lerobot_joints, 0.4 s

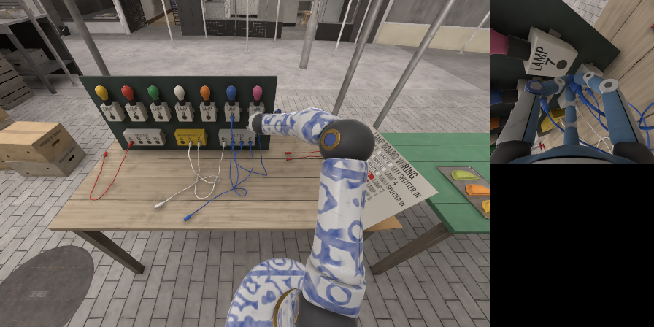R joints 16 43 39 88 -106 26 -87, 781 96 270, 84 1 -54, -54 1 -84, 11, tips 0 -11 146, 14 4 146, -13 4 146. Torso joints 569. Base. Head 0 46. Camera 20 151 774, 70 0 -72, 0 -100 0
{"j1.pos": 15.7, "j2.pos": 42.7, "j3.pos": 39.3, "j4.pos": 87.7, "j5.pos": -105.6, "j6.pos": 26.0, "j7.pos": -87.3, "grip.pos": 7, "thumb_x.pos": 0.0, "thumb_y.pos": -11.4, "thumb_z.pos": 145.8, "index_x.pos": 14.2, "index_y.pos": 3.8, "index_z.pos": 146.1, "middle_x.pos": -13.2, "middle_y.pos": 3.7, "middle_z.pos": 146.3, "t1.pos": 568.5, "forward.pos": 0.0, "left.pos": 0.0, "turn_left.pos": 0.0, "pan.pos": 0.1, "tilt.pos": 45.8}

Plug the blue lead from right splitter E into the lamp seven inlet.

{"j1.pos": 13.5, "j2.pos": 45.8, "j3.pos": 38.1, "j4.pos": 82.0, "j5.pos": -102.5, "j6.pos": 26.6, "j7.pos": -91.3, "grip.pos": 0, "thumb_x.pos": 0.0, "thumb_y.pos": -8.4, "thumb_z.pos": 143.8, "index_x.pos": 3.2, "index_y.pos": -1.2, "index_z.pos": 140.1, "middle_x.pos": -1.3, "middle_y.pos": -1.3, "middle_z.pos": 139.3, "t1.pos": 568.5, "forward.pos": 0.0, "left.pos": 0.0, "turn_left.pos": 0.0, "pan.pos": 0.1, "tilt.pos": 45.8}
